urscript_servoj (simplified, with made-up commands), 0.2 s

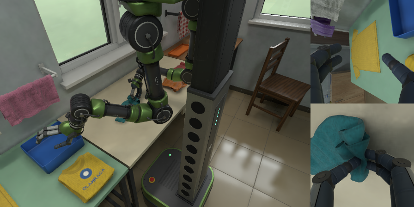R joints -3 -7 97 56 -87 92, 419 -72 180, 0 28 -96, -1 -96 -28, 4, tips 0 -10 142, 12 10 144, -12 12 145. L joints 58 -15 134 10 -96 2, 333 561 388, 57 69 -44, -14 -45 -88, 70, tips 0 44 146, 12 -44 147, -12 -43 147. Torso joints 658. Base. Camera -325 715 979, 46 -64 -62, -82 -57 -3
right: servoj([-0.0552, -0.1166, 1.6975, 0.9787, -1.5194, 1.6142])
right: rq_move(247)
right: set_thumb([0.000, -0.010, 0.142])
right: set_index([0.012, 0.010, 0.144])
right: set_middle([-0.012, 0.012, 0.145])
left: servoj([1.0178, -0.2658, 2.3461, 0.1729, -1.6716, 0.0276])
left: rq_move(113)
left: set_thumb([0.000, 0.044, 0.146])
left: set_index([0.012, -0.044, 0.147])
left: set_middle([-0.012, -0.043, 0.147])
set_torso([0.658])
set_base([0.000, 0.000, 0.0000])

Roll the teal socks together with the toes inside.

right: servoj([-0.0974, -0.1101, 1.7393, 0.9160, -1.5253, 1.6764])
right: rq_move(255)
right: set_thumb([0.000, 0.008, 0.133])
right: set_index([0.012, -0.005, 0.137])
right: set_middle([-0.012, -0.004, 0.138])
left: set_thumb([0.000, 0.044, 0.145])
left: set_middle([-0.012, -0.044, 0.147])
set_base([0.000, 0.000, -0.0001])
